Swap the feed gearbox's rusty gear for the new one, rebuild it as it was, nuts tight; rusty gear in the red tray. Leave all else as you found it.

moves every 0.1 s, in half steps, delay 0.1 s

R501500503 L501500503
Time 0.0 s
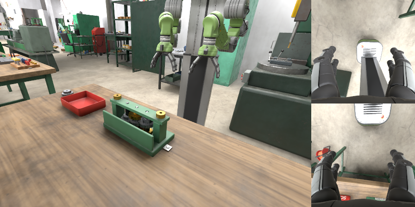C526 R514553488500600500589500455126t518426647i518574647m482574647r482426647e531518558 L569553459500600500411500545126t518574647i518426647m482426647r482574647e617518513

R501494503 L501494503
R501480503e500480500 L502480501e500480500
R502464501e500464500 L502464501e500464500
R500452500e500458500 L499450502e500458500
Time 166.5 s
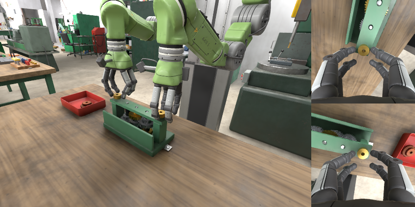C526 R467554382500600500402500520034t518475647i518525647m482524646r482475646e501497451 L509554346500600500517500599034t519525647i518475646m482475647r482525647e564519393

R490498503500434500500 L500498511500434500500
hold
R502498501500496500500
L501500503500500500500
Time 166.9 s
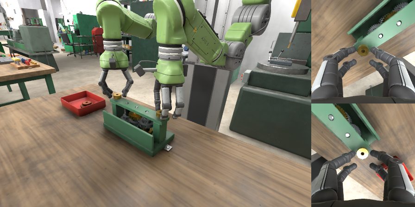C526 R465554382500600500402500480034t518475647i518525647m482524646r482475646e501496451 L509554348500600500477500597034t519525647i518475646m482475647r482525647e565519394

hold
L502498501
Rt500503500i500496500m500498501r500502500 Lt500496500i500503500m500503500r500497500
R501500503499502502500t500509500i500494500m500493501r500508500 L502498501500502500500t500494500i500508500m500505500r500491500
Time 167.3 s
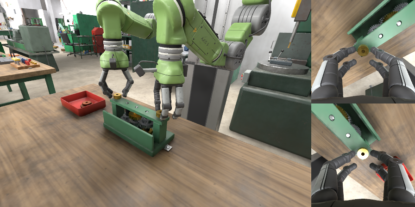C526 R465554382500600500402500480033t518475647i518524647m482524646r482476646e501496451 L509554348500600500477500597033t519524647i518475646m482476647r482524647e565519394

R502500501499506502500t500505500i500494500m500490500r500510500 L502498501500504500500t500494500i500510500m500505500r500495500
R502498501500506500500i500494500m500494500r500505500 L504498501500506500500t500494500i500505500m500505500r500495500
R501498503500506500500t500502499i500498499 L504498501500506500500t500499500i500499500m500505500r500495500
R501500503500506500500t500510497i500489496m500491497r500508497 L502500501500506500500t500495498i500506498m500504499r500496499
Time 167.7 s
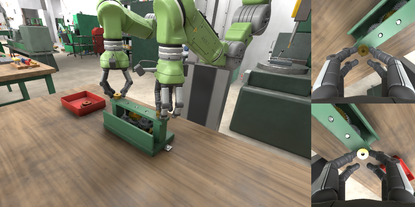C526 R465554382500600500401500484025t518479647i518520647m482516647r482483647e501496451 L509554348500600500481500598025t519520648i518479647m482482647r482517647e565519393

R504500501500508500500t500517493i500480491m500482491r500518492 L502500501500508500500t500488496i500518494m500513495r500487495
R506498502500520500500t501521491i500473488m500477488r500523489 L503498499500520500500t500482492i500527489m500521490r500480490
R507498503500538500500m500484492r500516492 L502498494500538500500t499480491i500529486m500521489r500479489
R511498500500570500500t500520492i500473488 L502498490499570502500t499486494i500521491m500506497r500494497
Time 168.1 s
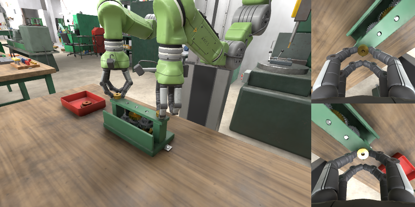C526 R466554382500600500400500501022t519481646i518519646m482505642r482494642e501497451 L509554347500600501498499600021t519519647i518481647m482494642r482505642e565518393

R516498498500596500500t500520492 L501498487499596502500t499488495i500518493m500502499r500497499
R516498493499608502500 L497498486498608499500t500486494i500520492m500505498r500495498
R514498491499610502500 L492498486498610499500t500484494i500523491m500508497r500492497
R513498490500610500500 L490498487499610502500t500482493i500525489m500510495r500490495
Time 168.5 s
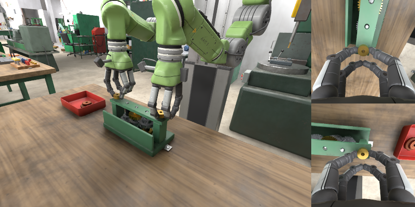C526 R469554381500600500429500570022t518481646i518519646m482505642r482494642e502501451 L508554344500600500568500573022t519519647i518481647m482493642r482506642e564516392

R510498487498612499500 L487498490499610502500t500480492i500528488m500513494r500488494
R506498485498612499500 L485498494500610500500i500527488
R502498484500610500500 L484498496500610500500m500512494
R498498484500610500500 L483498500499610502500
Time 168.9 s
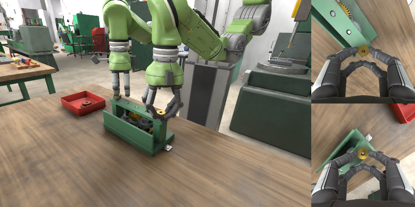C526 R471554378500600500505500600022t518481646i518519646m482505642r482494642e501505447 L505554343500600501600500498021t519519647i518482646m482494642r482505642e562512390

R495498485500610500500 L483496504499610502500
R492498486500610500500 L484496507499610502500
R489498489500610500500 L486498509499610502500
R486498492499610502500 L489498513497610501500
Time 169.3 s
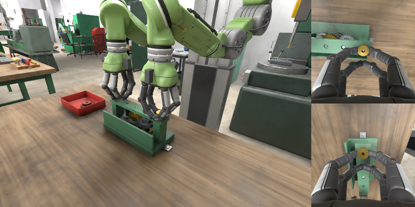C526 R469554374500600500577500563022t518481647i518519646m482505642r482494642e500508444 L502554344500600501566501425021t520519647i518481647m482494642r482505642e560509391

R485498494499610502500 L492498516497610501500
R484498498500610500500 L493498517500610500500
R482498502500610500500 L497498518500610500500
R483498506500610500500 L501498520499610502500
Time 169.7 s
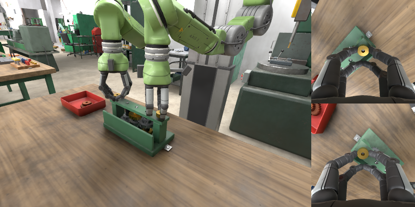C526 R466554373500600500599500485022t518481646i518519646m482505642r482494642e498511441 L501554347500600500488500401021t520518647i518481647m482494642r482505642e561506393

R486498509500610500500 L504498519500610500500
R487498512500610500500 L506498517500610500500
R490498515500610500500 L511498517500610500500
R493498517500610500500 L514498514500610500500
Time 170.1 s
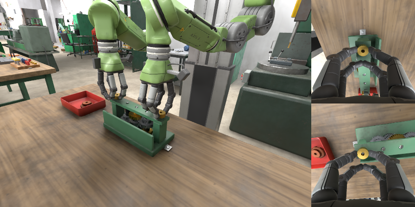C526 R462554375500600500555500417022t518481647i518519646m482505642r482494642e496514442 L503554350500600500419500442021t519518647i518481647m482494642r482505642e564504396

R495498518500610500500 L515498510502612501500
R499498519500608500500e501508509 L517498507502610501500
R504498519500610500500 L518498505500610500500
R506498517500610500500 L517498500499610502500i501528487
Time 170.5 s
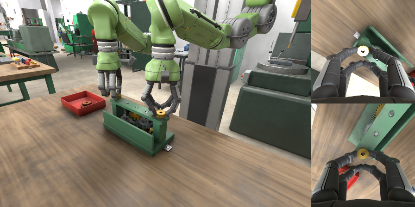C526 R462555379500600500475500403022t518481647i518519646m482505642r482494642e497516444 L506554351500600500402500522021t519518647i518481647m482494642r482505642e567500397

R509498516500610500500 L517498496500610500500
R512498513500610500500 L516498493500610500500i501528487
R515498512500608500500 L513498490500610500500i501528487
R516498508500610500500 L509498488500610500500t499481492i501528487
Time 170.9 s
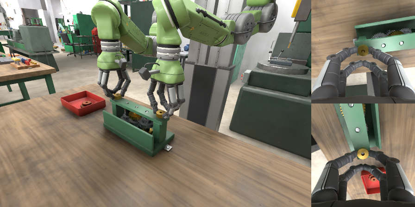C526 R464555382500600500411500453022t518481647i518519646m482505642r482494642e498520446 L509554349500600500451500587021t519518647i518481647m482494642r482505642e569497397

R516498504500602500500 L507498488500602500500i501528487e497492492
R512498502500564500500 L505498491500564500500i502528487
L503498497500522500500i502528487
R502498501500504500500 Li502528487
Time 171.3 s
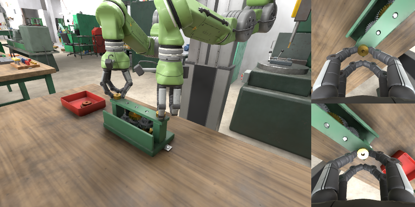C526 R466555382500600500400500501022t518481647i518519646m482505642r482494642e499520447 L509554347500600500498500600021t519518647i518481647m482494642r482505642e568496396

Li502528487
Li502528487
Rt500515494i501479491m500490495r500510495 Lt499486494i501522491m500509495r500491495
R499498502500496500500t500505499i500493498m500497499r500504499 L504498501500496500500t500495499i500508498m500503499r500497499
R497498501500484500500t500499500i500501500m500501500r500499500 L503498503500484500500t500501500i500499500m500499500r500501500
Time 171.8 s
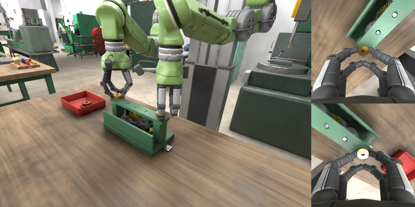C526 R466555382500600500400500500023t518480647i518519647m482505642r482494642e499520447 L509554347500600500497500600022t519519647i518480647m482494642r482506642e568496396

R494498500500446500500t500499500m500501500r500499500 L501498509500446500500t500501500i500499500m500499500r500501500
R488498498499408502500t500499500i500502500m500501500r500498500 L498498516500408500500t500501500i500498500m500498500r500502500
R487500495500390500500t500498500i500502500m500502500r500498500 L493498517500390500500t500501500i500498500m500498500r500502500
R488498493500386500500t500495499i500505500m500508501r500492501 L492500516500386500500t500505499i500495499m500492501r500508501
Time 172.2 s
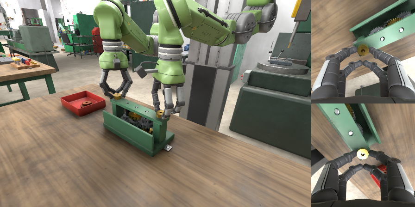C526 R464555382500600500417500444028t518478647i518522647m482507643r482491643e498518446 L509554350500600501442499582027t519521647i518478647m482491643r482508643e569499397

R489498489500386500500m500513502r500488502 L489500513498386499500t500505499i500495499m500488502r500513502
R492498486500388500500t500499500i500502500m500513503r500488503 L486498509500386500500t500503500i500498500m500488503r500513503
R496498483500388500500m500510503r500491503 L484498507500386500500m500491503r500510503
R500498483500386500500m500506502r500494502 L484498502500386500500i500501500m500494502
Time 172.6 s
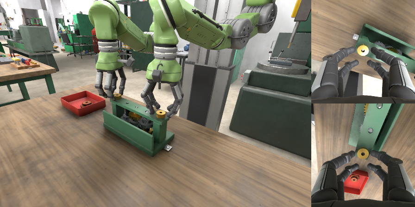C526 R462555378500600500488500401034t518475647i518525647m482521646r482479646e497514443 L505554352500600500400500509035t519526647i518474647m482479646r482522646e567503397

R504498484500386500500 L484498498500386500500r500503501
R508498486498386499500m500502500 L484500496500386500500
R511498487498388499500 L488500493500388500500m500499500r500501500
R514498491500388500500m500501500 L489498489500386500500
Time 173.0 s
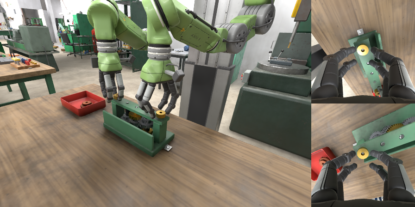C526 R463554375500600500568500427034t518475647i518525647m482524646r482476647e497511442 L502555350500600500429500430035t519525647i518475647m482476646r482524646e563506395

R517498494500388500500 L492498486500388500500
R519498496500386500500 L498498484500386500500
R518498498499386502500 L500498483500386500500
R518500503500388500500 L504498484500388500500
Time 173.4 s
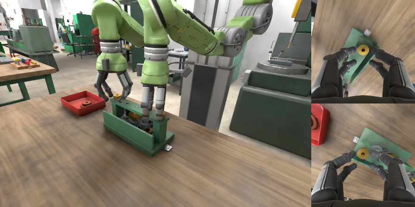C526 R466554373500600500600500503034t518475647i518525647m482525646r482476647e498508442 L500554347500600500507500400035t519525647i518475647m482475646r482525646e560509392

R519498507500388500500 L508498486500388500500
R517498511500388500500 L510498487500388500500
R514500514500386500500 L513498490500386500500
R511500515500386500500 L516500493500386500500
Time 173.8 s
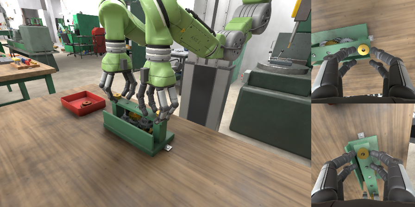C526 R470555375500600500563500578034t518475647i518525647m482525646r482476647e500505445 L502554344500600500580500440035t519525647i518475647m482475646r482525646e560512390

R508498518500386500500 L517498494500386500500
R505498519500388500500 L518498498501388498500
R501498520500388500500 L518498503501388498500
R497498518500386500500 L519500507500388500500
